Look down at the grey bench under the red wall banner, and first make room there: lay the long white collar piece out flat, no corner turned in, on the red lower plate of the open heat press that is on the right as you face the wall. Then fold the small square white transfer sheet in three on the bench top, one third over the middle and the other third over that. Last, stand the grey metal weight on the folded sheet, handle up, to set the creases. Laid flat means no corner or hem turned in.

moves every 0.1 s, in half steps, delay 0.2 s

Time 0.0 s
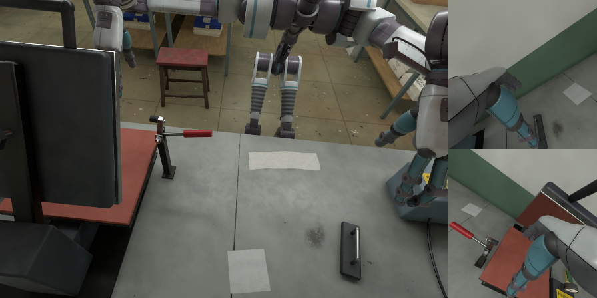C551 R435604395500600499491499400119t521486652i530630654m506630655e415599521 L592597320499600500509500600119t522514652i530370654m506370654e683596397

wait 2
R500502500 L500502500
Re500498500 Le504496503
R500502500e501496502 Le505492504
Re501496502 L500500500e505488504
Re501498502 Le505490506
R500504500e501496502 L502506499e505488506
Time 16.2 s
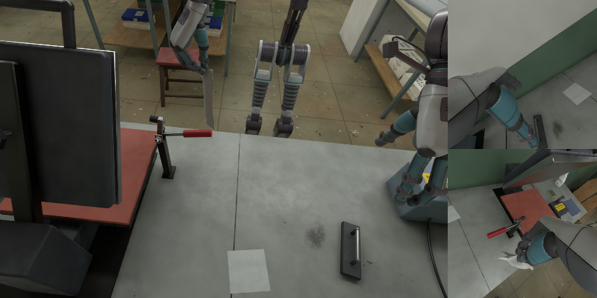C551 R486600408533594510416534457000t521551654i533565655m507562655e419553504 L592597320499600500509500600119t522514652i530370654m506370654e686568412

hold
hold
hold
R500500500502500499500
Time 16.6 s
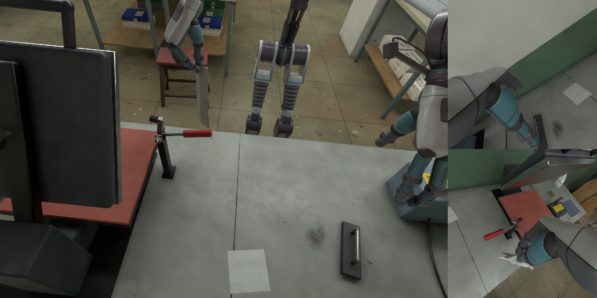C551 R485600408532594510416534457000t521551654i533565655m507562655e419553505 L592597319499600500509500600119t522514652i530370654m506370654e686568412

hold
hold
hold
hold
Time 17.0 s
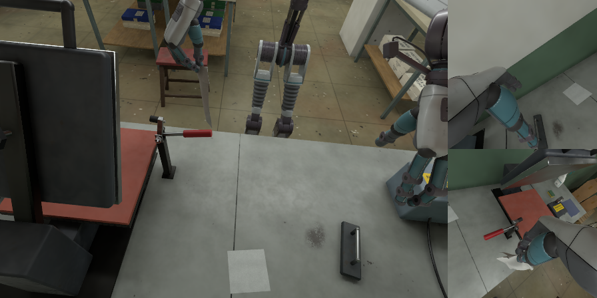C551 R485600408533594511416534458000t521551654i533565655m507562655e419553504 L592597320499600500509500600119t522514652i530370654m506370654e686568412

hold
hold
hold
hold
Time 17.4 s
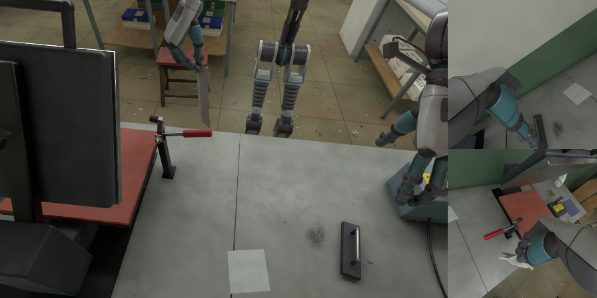C551 R485600408533594511416534458000t521551654i533565655m507562655e419553504 L592597320499600500509500600119t522514652i530370654m506370654e686568412

hold
hold
hold
hold
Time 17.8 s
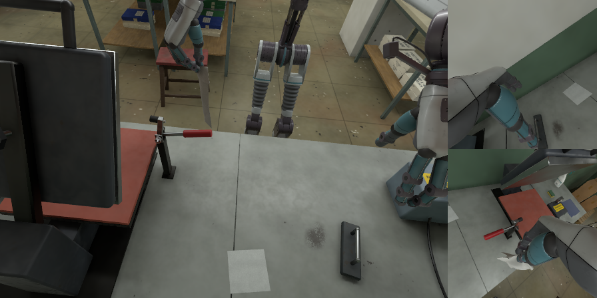C551 R485600408533594511416534458000t521551654i533565655m507562655e419553504 L592597320499600500509500600119t522514652i530370654m506370654e686568412

hold
hold
hold
hold
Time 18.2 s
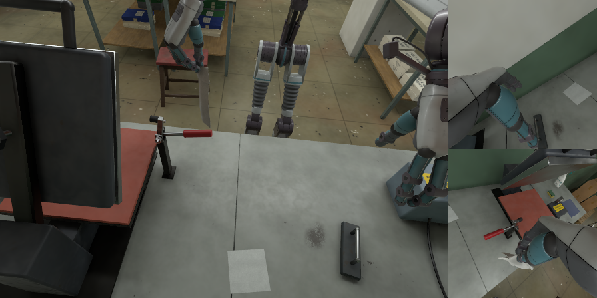C551 R485600408533594511416534458000t521551654i533565655m507562655e419553504 L592597320499600500509500600119t522514652i530370654m506370654e686568412

hold
hold
hold
hold
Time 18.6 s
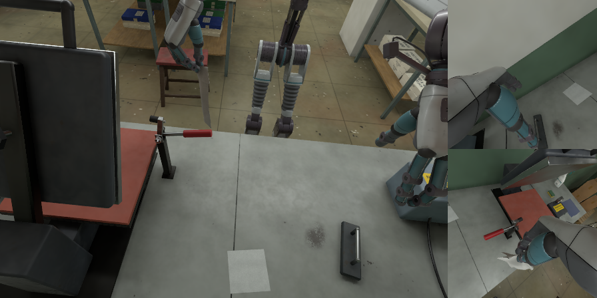C551 R485600408533594511416534458000t521551654i533565655m507562655e419553504 L592597320499600500509500600119t522514652i530370654m506370654e686568412

hold
hold
hold
hold
hold
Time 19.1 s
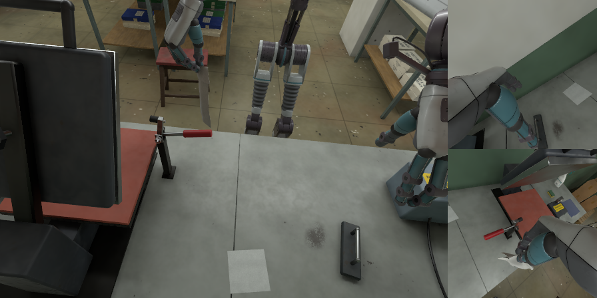C551 R485600408533594511416534458000t521551654i533565655m507562655e419553504 L592597320499600500509500600119t522514652i530370654m506370654e686568412

hold
hold
hold
R479500499
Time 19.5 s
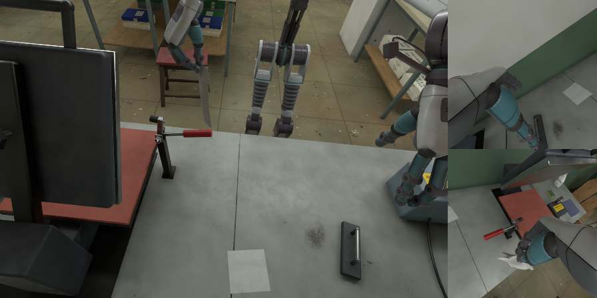C551 R485600408533594511416534458000t521551654i533565655m507562655e419553504 L592597320499600500509500600119t522514652i530370654m506370654e686568412

R457500498499498498500
R433498499
R415496498
R408496497
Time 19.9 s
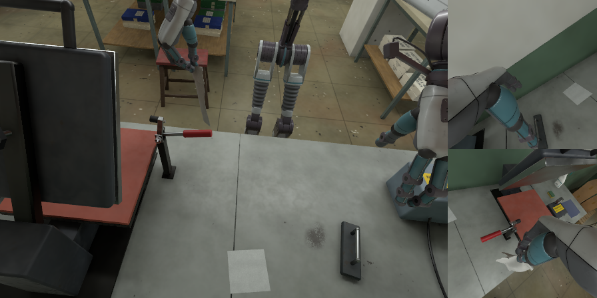C551 R477600408533594511417535457000t521551654i533565655m507562655e418554509 L592597319499600500509500600119t522514652i530370654m506370654e686568412

R411498494
R414502487
R419508479497500504500
R426514471494502505500
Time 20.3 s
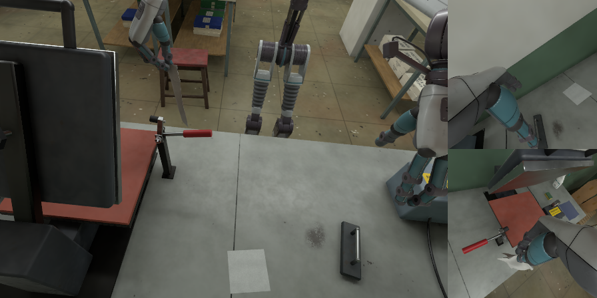C551 R461599407534593511417535457000t521551654i533565655m507562655e417555516 L592597320499600500509500600119t522514652i530370654m506370654e686568412

R434518463491502509500
R442522457490500511500
R447526454490500511500e501498488
R451530452490502511500
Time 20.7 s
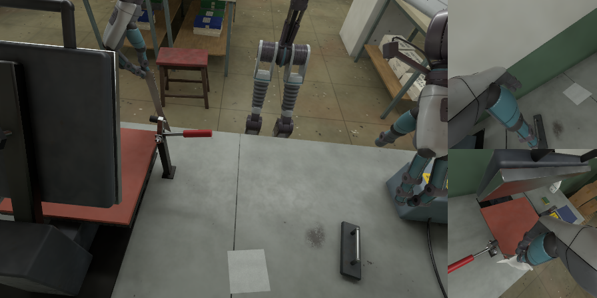C551 R445602400530595507415530456000t521551654i533564655m507562655e417556519 L592597320499600500509500600119t522514652i530370654m506370654e686568412

R450532455488502512500
R450540464491502513500
R448544469491502513500
R450546473491502513500
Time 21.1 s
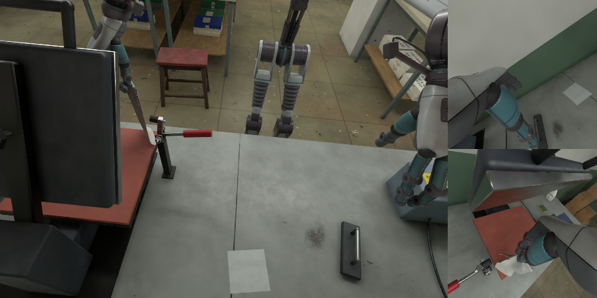C551 R433610390522598500413519455000t521551654i533564655m507562655e417556515 L592597319499600500509500600119t522514652i530370654m506370654e686568412

R450548473491502513500
R450550475493500512500
R450550475493500514500i496483493
R449550476493502514500
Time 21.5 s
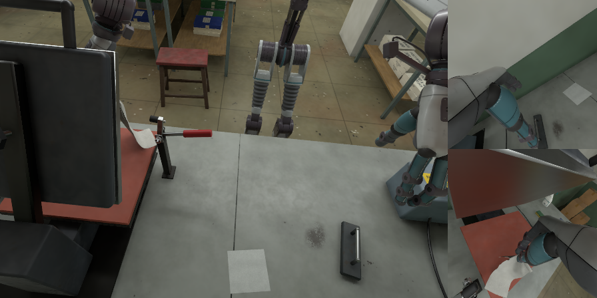C551 R421620384513599495411510455000t521551654i533564655m507562655e417559514 L592597320499600500509500600119t522514652i530370654m506370654e686568412

R450548475491502513500
R450548475493502512500
R450546475493502512500
R450546475494500512500e505506478
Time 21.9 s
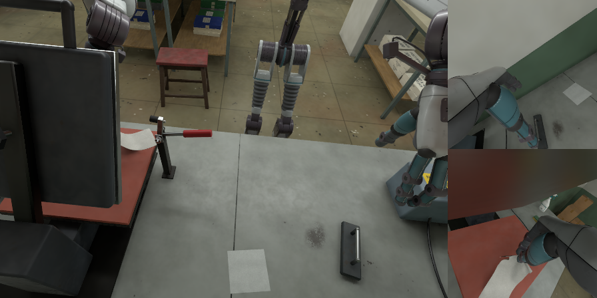C551 R409630379504600491410500456000t521551654i531565655m507562655e418561511 L592597320499600500509500600119t522514652i530370654m506370654e686569412

R450544475494500512500
R451542472494502512500
R452546474494502512500
R451544472494500512500
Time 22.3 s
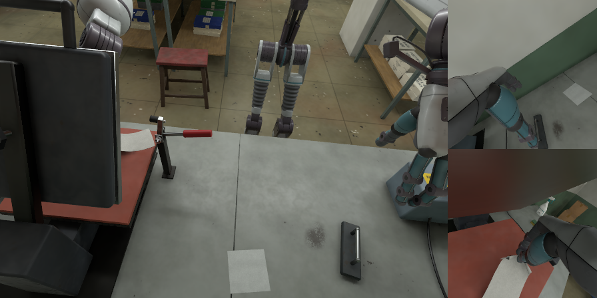C551 R398639374496599488410492457000t521551654i530565655m507562655e419563506 L592597320499600500509500600119t522514652i530370654m506370654e686568412

R451542472495500509500
R452538474495502509500
R454532473496502511500
R455524475498500510500e511508466
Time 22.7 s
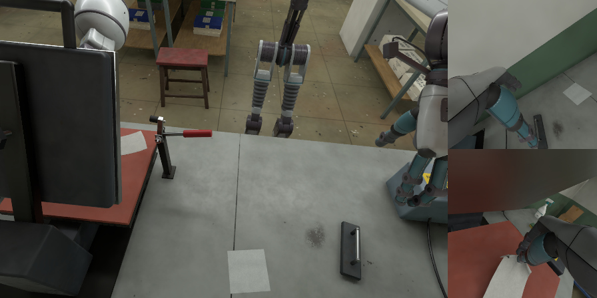C551 R387648368490598486411485458000t521551654i530564655m507562655e421567499 L592597320499600500509500600119t522514652i530370654m506370654e686568412

R457518474500500509500
R457514474500500509500
R457516474500500509500
R455516475499500507500
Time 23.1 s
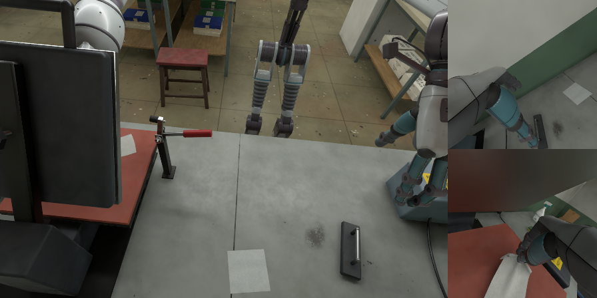C551 R378651364485598486412480458000t521551654i530564655m507562655e423568494 L592597320499600500509500600119t522514652i530370654m506370654e686569412

R460516477499500507500
R473520486501500506500
R492526493503500505500
R504528498504500503500
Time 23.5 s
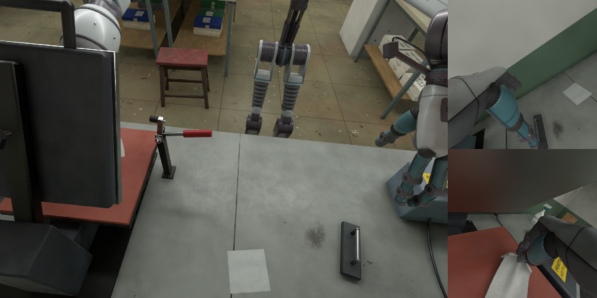C551 R369655359480597486413476458000t521551654i530564655m507562655e426571486 L592597320499600500509500600119t522514652i530370654m506370654e686568412

R510526502504500500500
R506526504506500495500
R504524503507500488500
R503520501508500485500e508500481
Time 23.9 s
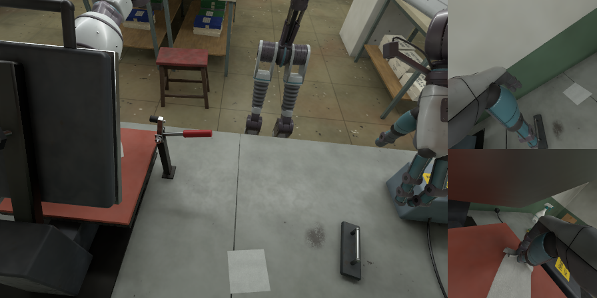C551 R370660359479597489413477457000t521551654i530564655m507562655e428574483 L592597320499600500509500600119t522514652i530370654m506370654e686568412

R502516499507500488500e508498481
R502512499503500492500
hold
hold
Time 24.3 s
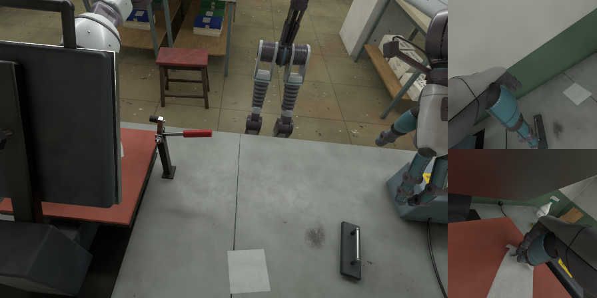C551 R370663360489599494411487456000t521551654i530565655m507562655e429574480 L592597320499600500509500600119t522514652i530370654m506370654e686569412

hold
R501508497502500499500m500490495
R501504497504500498500t503518493i499492496m499499497
R499504498503500496500t501494499i499513501m499510498
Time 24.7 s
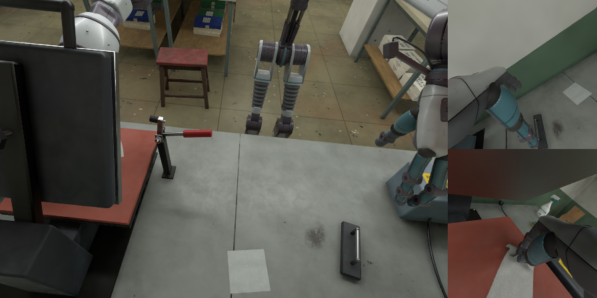C551 R370663359490599494411488456000t521551654i530565655m506562655e430574479 L592598320499600500509500600119t522514652i530370654m506370654e686569412

R496504497t501479499i499523499m500525500
R495502498501500497500t502476500i499522500
R498502496t501475500i500515499m501515500
R499502498501500497500t501478500i500505500m500507500
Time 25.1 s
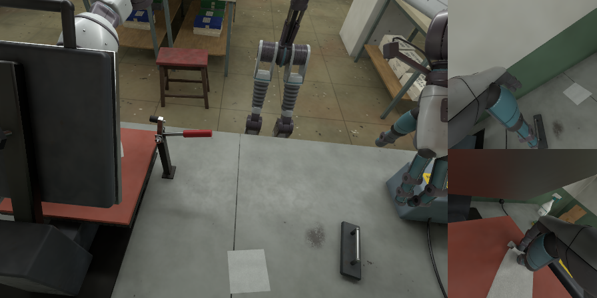C551 R370663359492600496411491456024t521540653i529584655m506583655e430574478 L592597320499600500509500600119t522514652i530370654m506370654e686569412

R499504498501500497500t500483499
R498504496501500497500t500487499
R498502496501500497500t500492500
R497502499501500497500t500504501i500498500m500498500
